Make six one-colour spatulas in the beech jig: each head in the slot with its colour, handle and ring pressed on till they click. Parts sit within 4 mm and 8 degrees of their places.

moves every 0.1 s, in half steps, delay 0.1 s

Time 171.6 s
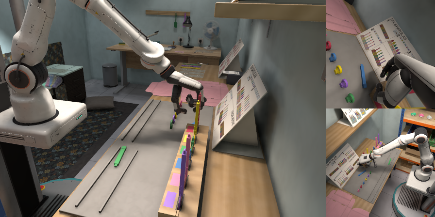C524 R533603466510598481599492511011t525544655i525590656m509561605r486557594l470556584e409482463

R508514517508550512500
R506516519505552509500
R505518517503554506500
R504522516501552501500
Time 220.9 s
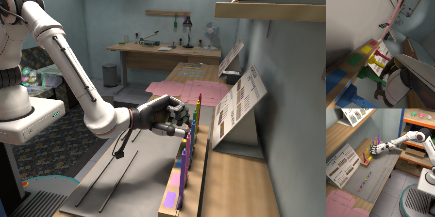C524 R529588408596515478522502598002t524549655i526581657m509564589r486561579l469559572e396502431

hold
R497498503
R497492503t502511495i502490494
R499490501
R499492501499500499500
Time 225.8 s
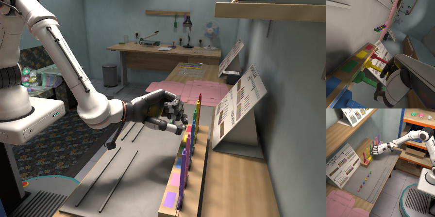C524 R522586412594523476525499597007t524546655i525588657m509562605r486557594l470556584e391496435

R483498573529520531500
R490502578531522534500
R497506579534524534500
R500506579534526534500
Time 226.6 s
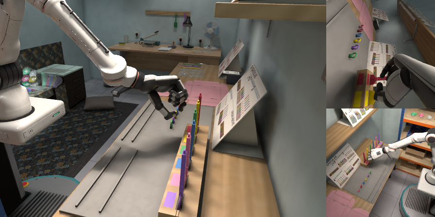C524 R519592444559575471565477572007t524547655i525588657m509562605r486557594l470556584e382484455

R501512584528536524500
R503512579525536521500
R501508554518526513500
R500504530510514507500
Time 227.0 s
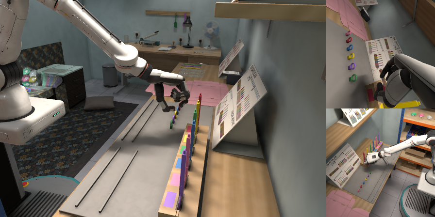C524 R519595462537589475585478547007t524547655i525588657m509562605r486557594l470556584e383484463

R499500517506508503500
R499502517504508502500
R498504518504508502500
R499504520506508503500
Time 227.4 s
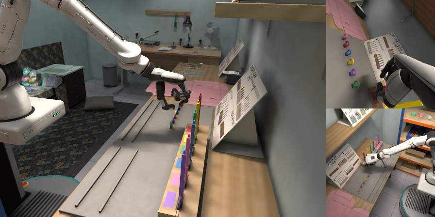C524 R519596466532592477590478538007t524547655i525588657m509562605r486557594l470556584e384484465

R499502517504508502500
R501502516503508503500
R499504517503508503500
R496508523505508506500
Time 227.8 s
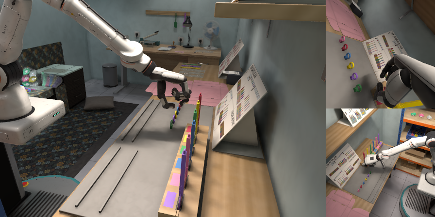C524 R519596468528593478592479532007t524547655i525588657m509562605r486557594l470556584e384485467

R495510530510512507500
R497508535511516509500
R500508535511518509500
R500506535511520509500
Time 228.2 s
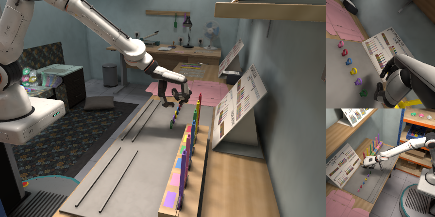C524 R519598475521596483596483521007t524547655i525588657m509562605r486557594l470556584e386485469

R500510547514526512500
R501516562518536513500
R502524567519540515500
R502526561517538512500
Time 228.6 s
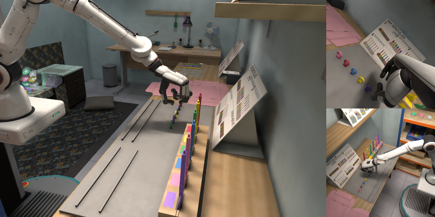C524 R519601486508599492600491496007t524547655i525588657m509562605r486557594l470556584e390488473

R500526547511528509500
R498524532508520506500
R499518517504510502500
R498512507500502500500
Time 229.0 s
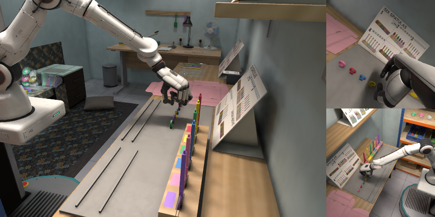C524 R519607495501600500597499476007t524547655i525588657m509562605r486557594l470556584e395492478

R498508504500500500500
hold
R499500501
hold
hold
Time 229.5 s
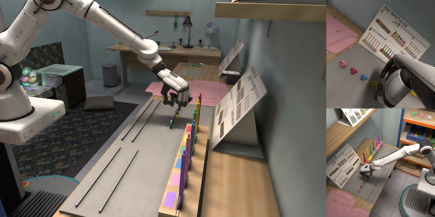C524 R519608495501600501597499475007t524547655i525588657m509562605r486557594l470556584e396493479

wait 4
R499502501
hold
hold
hold
R497506503
R497514503
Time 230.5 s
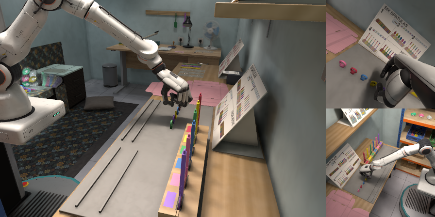C524 R519609495501600501597499476007t524547655i525588657m509562605r486557594l470556584e396493479

R497526503
R499534501500498500500
R497540503
R496540501
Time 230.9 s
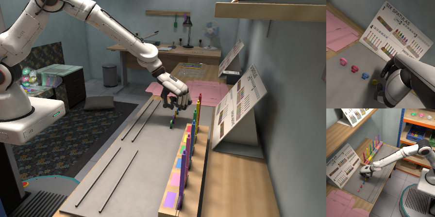C524 R519615495501600501597500476007t524547655i525588657m509562605r486557594l470556584e399496479

R497536503
R499530501
R499520501499500499500
R499512501
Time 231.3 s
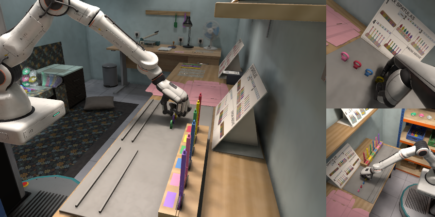C524 R519622495501600501597500476007t524547655i525588657m509562605r486557594l470556584e402498480

hold
hold
hold
Rt500504500i500495500
hold
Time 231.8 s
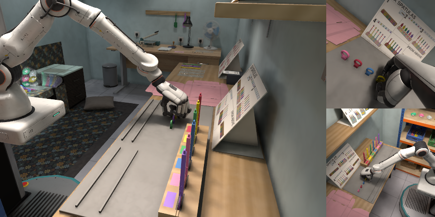C524 R519623495501600500597499476006t524547655i525587657m509562605r486557594l470556584e402498480

Rt500504500i501495500
Rt500503500i501495500
Rt500503500i501495500
Rt500503500i500495500
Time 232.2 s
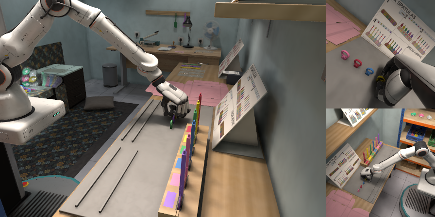C524 R519623495501600500597499476000t524551655i526581657m509562605r486557594l470556584e402498480

Rt500499500i500500499
Rt500502498i500497498r500500499l500500499
Rt501506496i501494496m500500496r500500496l501500496
Rt501509496i501491496
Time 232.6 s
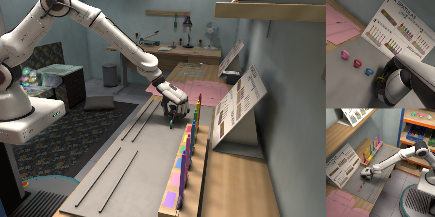C524 R519623495501600500597499476000t524552654i526579656m509562605r486557593l470556584e402498480

Rm500500495r500500496l501501496
Rm500500495r500500496l501501496
Ri502491496r500500496
Rm500500496r499501496l500501497
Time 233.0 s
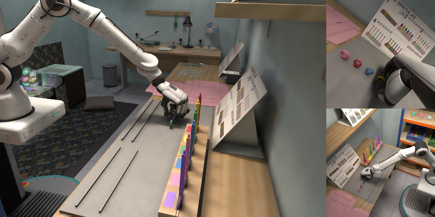C524 R519623495501600500597499476000t525553654i526579657m509562598r486557587l470557578e402498480

Rm500500496r499501496l500501497
R497500503
R497498503m500500496r500501496l500501497
R497492503m500500496
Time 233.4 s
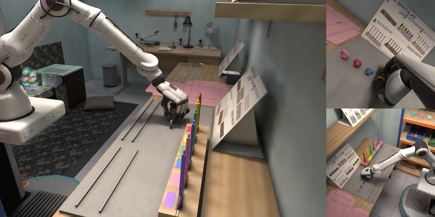C524 R519623495501600500597499476000t525553654i527578657m510562594r486558583l470558575e402498480

R497486503
R497474500m500502498r500502498l500501499
R497464497499500501500
R495452491
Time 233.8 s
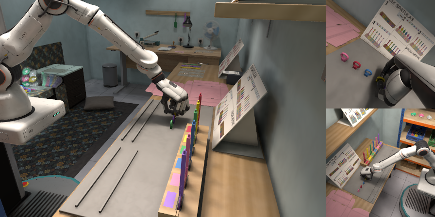C524 R518619495501600500597499476000t524553654i527578657m510563590r486559580l469559573e400497480

R491442481497500503500r499502499
R487434468497502503500
R483428458497502506500
R482430448496502507500
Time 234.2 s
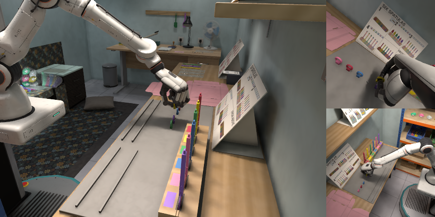C524 R516605489500600498597500475000t524553654i527578657m510564589r486561579l469560572e394492477

R484430439497502506500
R490432430498504507500
R495434425498504507500
R504436422498502507500
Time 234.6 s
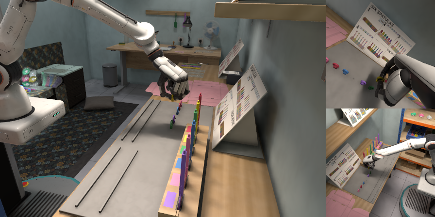C524 R513589472495600497596504473000t524553654i527578657m510564589r485561579l469560572e386486470

R510438420500502506500
R515442420501502504500
R518444417503502503500
R525450419503500503500
